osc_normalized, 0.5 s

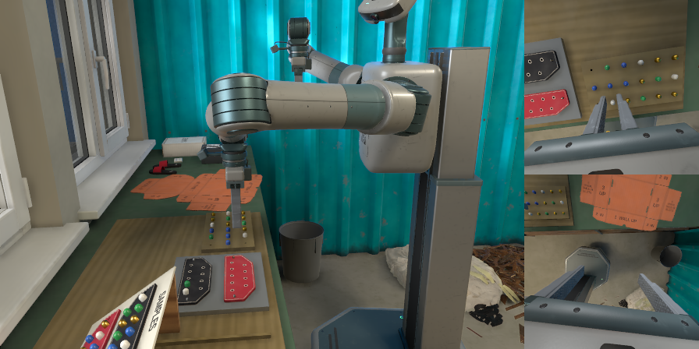R 324 -262 336, 0 0 -100, 0 -100 0, 128. L 491 181 71, 0 1 -100, 18 -98 0, 24. Base. Camera 300 1240 537, 10 -95 -29, -99 -10 -3

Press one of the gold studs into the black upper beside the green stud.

[0.000, -0.006, -0.001, 0.000, 0.000, 0.000, -1.00, -0.041, -0.154, -0.175, 0.000, 0.000, 0.000, 0.62, -0.001, 0.000, 0.001]
